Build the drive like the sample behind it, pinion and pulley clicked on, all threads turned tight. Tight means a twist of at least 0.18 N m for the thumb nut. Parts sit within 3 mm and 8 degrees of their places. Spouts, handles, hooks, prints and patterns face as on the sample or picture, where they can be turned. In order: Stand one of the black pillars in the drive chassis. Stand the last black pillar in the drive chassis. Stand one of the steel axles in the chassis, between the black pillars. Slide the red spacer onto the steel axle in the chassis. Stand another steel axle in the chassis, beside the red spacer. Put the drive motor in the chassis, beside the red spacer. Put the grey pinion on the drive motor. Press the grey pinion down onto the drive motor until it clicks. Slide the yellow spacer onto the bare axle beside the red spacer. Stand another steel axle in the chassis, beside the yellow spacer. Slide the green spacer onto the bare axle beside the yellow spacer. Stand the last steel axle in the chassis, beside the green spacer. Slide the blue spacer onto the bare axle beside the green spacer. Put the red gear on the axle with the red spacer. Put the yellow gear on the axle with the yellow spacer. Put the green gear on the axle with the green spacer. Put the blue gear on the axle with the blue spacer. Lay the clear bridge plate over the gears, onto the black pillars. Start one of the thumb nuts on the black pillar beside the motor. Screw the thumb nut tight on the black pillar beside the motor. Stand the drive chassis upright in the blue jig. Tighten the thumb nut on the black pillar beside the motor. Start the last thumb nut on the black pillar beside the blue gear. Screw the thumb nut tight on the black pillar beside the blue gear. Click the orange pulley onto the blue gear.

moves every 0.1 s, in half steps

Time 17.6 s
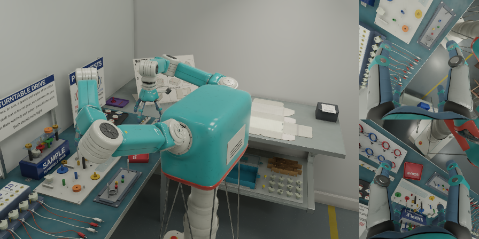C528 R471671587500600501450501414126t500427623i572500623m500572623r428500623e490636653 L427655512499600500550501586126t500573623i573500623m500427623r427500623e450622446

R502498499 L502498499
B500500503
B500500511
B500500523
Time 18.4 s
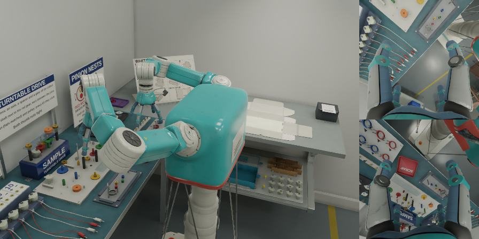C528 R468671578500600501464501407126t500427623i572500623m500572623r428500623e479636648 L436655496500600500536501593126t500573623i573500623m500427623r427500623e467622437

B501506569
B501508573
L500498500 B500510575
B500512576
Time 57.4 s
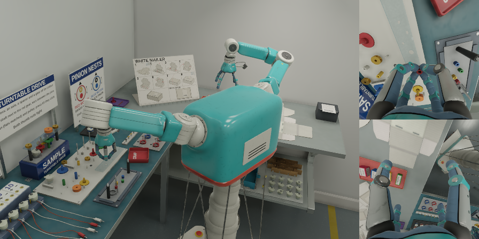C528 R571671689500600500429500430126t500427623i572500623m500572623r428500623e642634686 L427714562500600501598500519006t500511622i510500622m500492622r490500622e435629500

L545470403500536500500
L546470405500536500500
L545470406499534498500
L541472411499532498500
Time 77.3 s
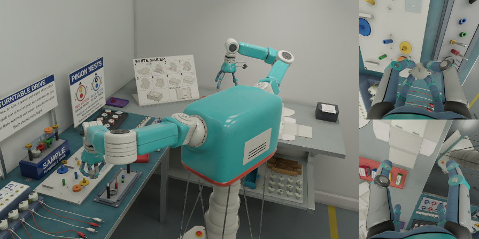C528 R571671689500600500429500430126t500427623i572500623m500572623r428500623e642634686 L422709527489599512583502556027t500521622i519500622m500481622r479500622e463636460

L595494479499518498500i486501494m499513494r517501492
L586506480500514500500t500489495i484501493m499514493r518501491e562516462
L556526486500510500500t500490495i486501493m499513494r517501492e536512478
L527540493502506499500i486501493m499513494r517501492
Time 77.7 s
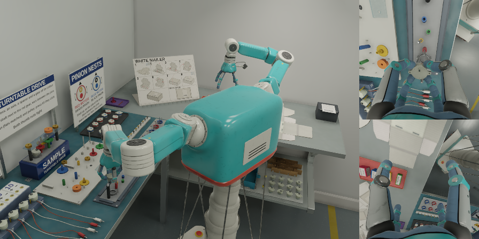C528 R572671689500600500429500430126t500427623i572500623m500572623r428500623e642634686 L439710522490599512588503547027t500521622i519500622m500481622r479500622e475638453

L507536500i486501493m499513494r517501492
L502522499i486502494m498513494r517501492
Li486502494m498513494r517502492
L499502498i486502494m498513494r517502492
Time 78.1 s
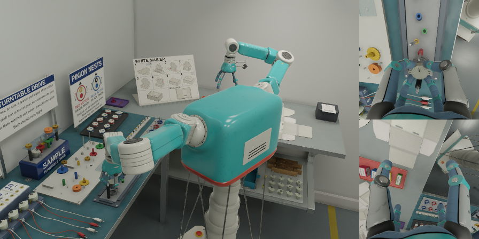C528 R571671689500600500429500430126t500427623i572500623m500572623r428500623e642634686 L440716522491599513589502546027t500521622i519500622m500481622r479500622e473638454

Li486502494m498513494r517502492
Li486502494m498513494r517502492
Li486502494m498513494r517502492
Li486502494m498513494r517502492
Li486502494m498513494r517502492
Li486502494m498513494r517502492
Li486502494m498513494r517502492
Li486502494m498513494r517502492
L502500499i486502494m498513494r517502492
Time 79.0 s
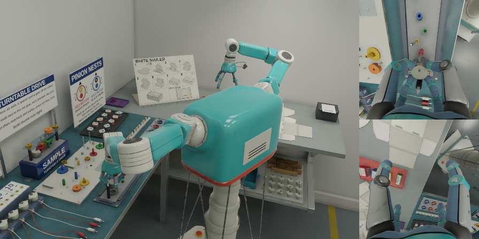C528 R571671689500600500429500430126t500427623i572500623m500572623r428500623e642634686 L440717522491599513589502546027t500521622i519500622m500481622r479500622e473638454

L500508500497500499500i486502494m498513494r517502492
L500516500493500497500i486502494m498513494r517502491
L500518500493500497500i486502494m498513494r517502491
L499518498495500496500i486502494m498513494r517502491
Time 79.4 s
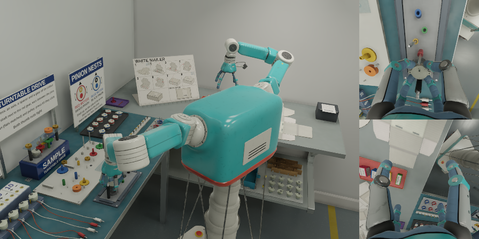C528 R571671689500600500429500430126t500427623i572500623m500572623r428500623e642634686 L440720522492599509589502546027t500521622i519500622m500481622r479500622e469637456

L499516498i486502494m498513494r517502492
L500516500i486502494m498513494r517502492
L500514500i486502494m498513494r517502492
L502510499i486502494m498513494r517502492
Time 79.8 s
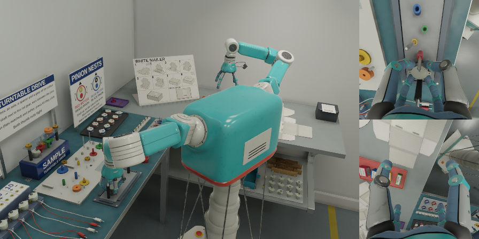C528 R571671689500600500429500430126t500427623i572500623m500572623r428500623e642634686 L439724522494599508589502546027t500521622i519500622m500481622r479500622e466636458

L502504499i486502494m498513494r517502492
Lt500489495i486502494m498513494r517502492
Li486503494m498513495r517502492
Li486503494m498513495r517502492
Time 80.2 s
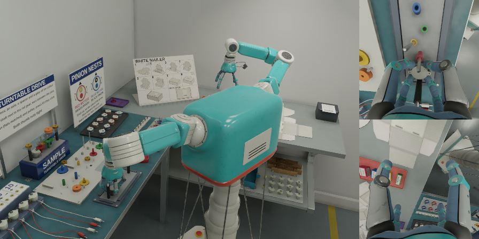C528 R571671689500600500429500430126t500427623i572500623m500572623r428500623e642634686 L439724522494599509589502546027t500521622i519500622m500481622r479500622e465636458

Lt500492496i490502496m498510496r513502494
Lt500497499i496501499m499504499r505501499
Lt500501500i501500500m500499500r499500500
Lt500502500i502500500m500498500r498500500
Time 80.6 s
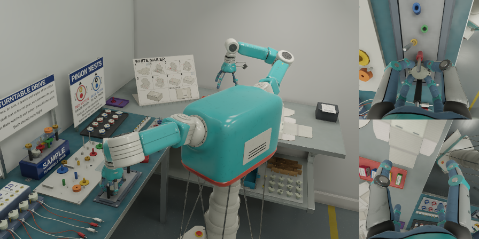C528 R571671689500600500429500430126t500427623i572500623m500572623r428500623e642634686 L440724522494599508589502546029t500522622i520500623m500480623r478500623e465636458

Lt500503500i503500500m500497500r497500500
Lt500504500i504500500m500496500r496500500
L500498500t500505500i506500500m500494500r495500500
hold
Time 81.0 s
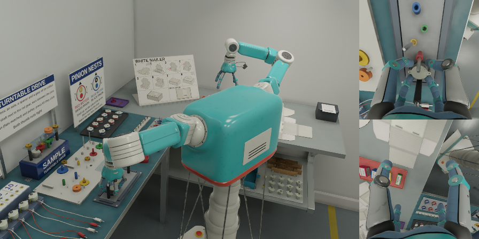C528 R571671689500600500429500430126t500427623i572500623m500572623r428500623e642634686 L440724522494599508589502546037t500526622i524500623m500476623r474500623e465636458

Li504500500m500496500
Lt500501501
Lr499500501
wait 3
L500486500
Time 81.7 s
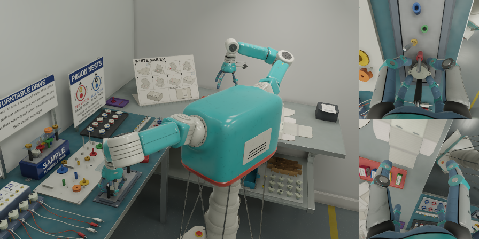C528 R571671689500600500429500430126t500427623i572500623m500572623r428500623e642634686 L439724522494599508589502546043t500529623i528500623m500472623r471500623e465636458

L500468500
L500442500e531510478
L498424504e531514478
L486422522499500498500
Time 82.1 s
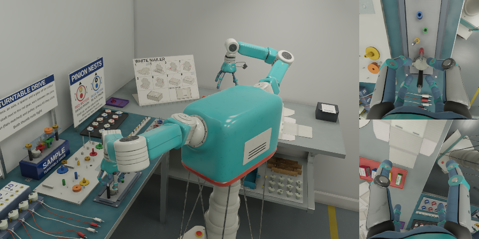C528 R571671689500600500429500430126t500427623i572500623m500572623r428500623e642634686 L439714523493599509589502546043t500529623i528500623m500472623r471500623e471637455

L469436543495500496500
L449464567492500496500
L441494580491498494500
L441516580493498493500
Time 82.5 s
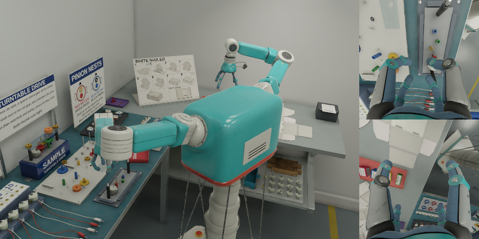C528 R571671689500600500429500430126t500427623i572500623m500572623r428500623e642634686 L430706535497600504589501546043t500529623i528500623m500472623r471500623e455633467

L447528571494500495500
L466542545
L485550520
L496542505500500500500
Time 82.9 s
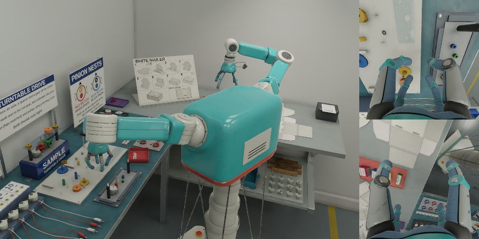C528 R571671689500600500429500430126t500427623i572500623m500572623r428500623e642634686 L422714546500600501589500546043t500529623i528500623m500472623r471500623e443632482

L500524500
L502510499
hold
hold
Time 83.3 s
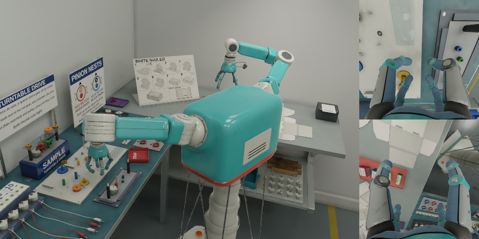C528 R571671689500600500429500430126t500427623i572500623m500572623r428500623e642634686 L422718546500600501589500546043t500529623i528500623m500472623r471500623e441632484

hold
Li501500500m500499501
Lt500506502i511500503m500493502r490500502
Lt500521504i529500503m500479504r471500503
Lt500533502i551500495m500465502r449500495
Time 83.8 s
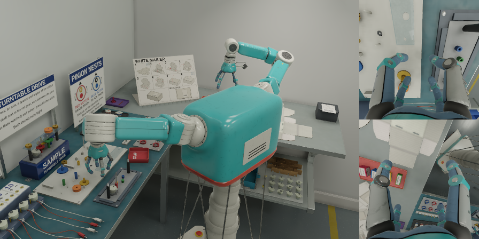C528 R571671689500600500429500430126t500427623i572500623m500572623r428500623e642634686 L422718546500600501589500546067t500541627i545500627m500460626r455500627e441632483

Lt500536498i556500485m500463498r444500485
Lt500526496i542500483m500473496r459500483
Li522500487
Lr491500493
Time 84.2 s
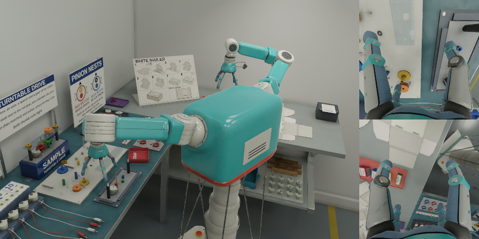C528 R571671689500600500429500430126t500427623i572500623m500572623r428500623e642634686 L422718546500600501589500546126t500572624i593500611m500429624r407500612e441632483

Li504500496r495500496
Lt500495500m500504500
L500492500t500487500m500512500
L500486500i501500499
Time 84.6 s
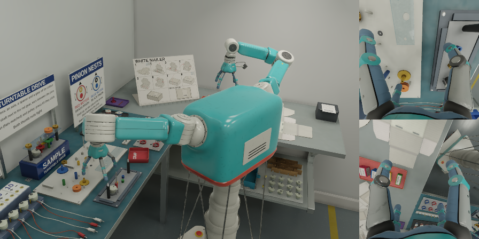C528 R571671689500600500429500430126t500427623i572500623m500572623r428500623e642634686 L422717546500600501589500546115t500564624i596500608m500436624r404500608e442632483

L500482500500496500500t500490499m500511499
L502480499500492500500t500494499m500511499
L498480501500486500500t500495500m500511500
L498482504500478500500t500495500m500512500
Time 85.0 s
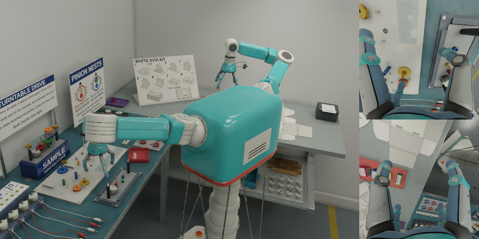C528 R571671689500600500429500430126t500427623i572500623m500572623r428500623e642634686 L422714547500600501585500553094t500556623i596500608m500448623r404500608e442632482

L496486508500474500500t500494500m500513498e498488508
L494490512500472500500t500493500m500512495e495490513
L490492514500470500500t500492500m500512492
L491498511500468500500t500492500m500513490
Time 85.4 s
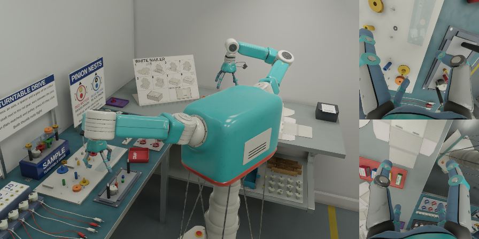C528 R571671689500600500429500430126t500427623i572500623m500572623r428500623e642634686 L420712549500600501572499570070t500547623i596500608m500464617r404500608e441630485

L492498513500468500500t500492498m500512493
L492498513500468500500t500492495m500511496
L492500513500466500500t500490492m500510498
L492502513500464500500t500488490m500511499
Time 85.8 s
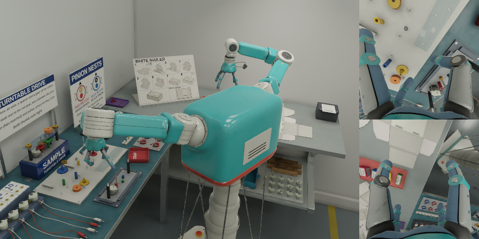C528 R571671689500600500429500430126t500427623i572500623m500572623r428500623e642634686 L418713552500600501552499586046t500536617i596500608m500477612r404500608e440630488

L492500513500464500500t500489492m500506499
L492500513500464500500t500491496m500505500
L490502514500464500500t500494499m500503500
L492504513500464500500t500495500
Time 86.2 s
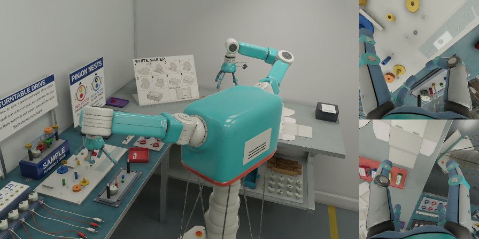C528 R571671689500600500429500430126t500427623i572500623m500572623r428500623e642634686 L416713555500600501527499596029t500525612i596500608m500483611r404500608e438631491

L492502513500462500500t500495500
L492502513500462500500t500493500
L492502513500462500500e494494519
L492502513501462502500t500497500
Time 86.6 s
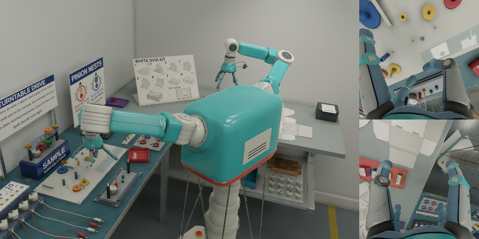C528 R571671689500600500429500430126t500427623i572500623m500572623r428500623e642634686 L415714558500600501499499600021t500518612i596500608m500483611r404500608e436630495

L492502513501462502500t500498498i499500501m500505497r501500501
L491504511500462500500t500498500i500500501m500501500r501500500
L492502513500464500500t500499500
L492502513500464500500m500498501r499500499
